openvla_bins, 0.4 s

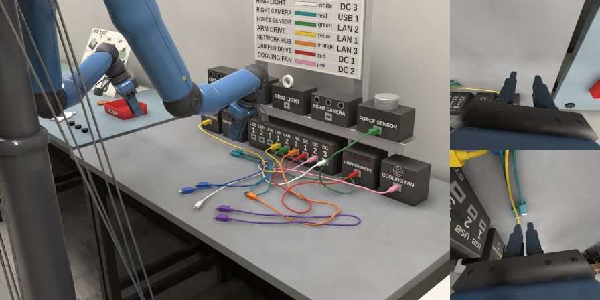R 32 -49 1658, -26 75 61, -68 31 -67, 12. L -308 -136 1807, 35 79 49, -45 -32 83, 34. Base. Camera 654, -5 -93 -38

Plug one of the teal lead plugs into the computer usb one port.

137 151 124 81 147 87 32 128 128 128 128 128 128 93 128 128 128
